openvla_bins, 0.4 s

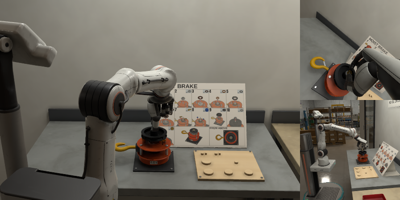R 19 115 1558, 0 93 37, -3 -37 93, 7, tips 24 46 154, 26 85 157, 9 64 90, -14 61 80, -31 59 73. Base. Camera 1648, 0 -93 -36

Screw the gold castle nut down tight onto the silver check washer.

118 126 134 128 128 128 12 128 128 128 128 128 128 128 127 136 128 126 134 128 127 133 128 128 128
